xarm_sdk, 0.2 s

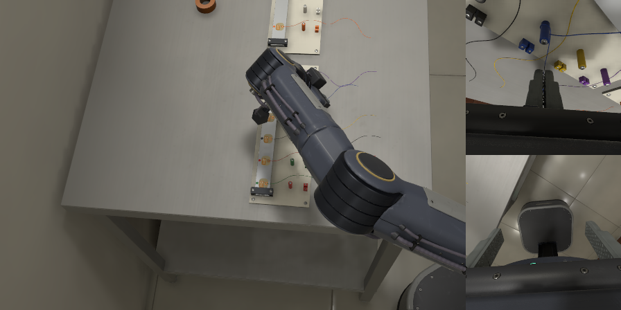R 446 -11 1065, 0 0 -100, 0 -100 0, 110. L 577 267 875, -2 -49 -87, 100 -1 -1, 1. Camera 98 609 1898, 41 -11 -90, -48 -87 -12
right.set_servo_cartesian([445.6, -11.0, 1065.1, 179.9, 0.1, 0.0])
right.set_gripper_position(850)
left.set_servo_cartesian([577.3, 267.3, 874.8, -179.3, 29.4, 89.6])
left.set_gripper_position(10)

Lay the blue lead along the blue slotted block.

right.set_servo_cartesian([445.4, -11.0, 1065.2, 180.0, 0.1, 0.0])
left.set_servo_cartesian([559.3, 265.4, 872.0, -179.6, 26.6, 73.4])
left.set_gripper_position(41)
